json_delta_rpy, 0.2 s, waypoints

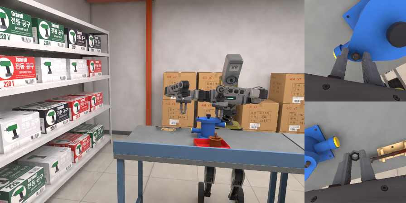R 389 -356 1028, 0 0 -100, -5 -100 0, 16. L 377 -93 1000, 0 0 -100, -71 -70 0, 26. Base. Camera 2009 -240 1384, -96 -21 -17, -22 98 1

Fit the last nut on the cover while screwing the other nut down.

{"right": {"position": {"x": 0.8, "y": 0.0, "z": -0.3}, "rotation": {"roll": 0.3, "pitch": 0.0, "yaw": -0.5}, "grip": 0.00}, "left": {"position": {"x": 0.2, "y": -0.6, "z": 0.6}, "rotation": {"roll": 0.1, "pitch": 0.0, "yaw": 34.7}}, "base": {"forward": -0.1, "left": 0.0, "turn_left": 0.0}}
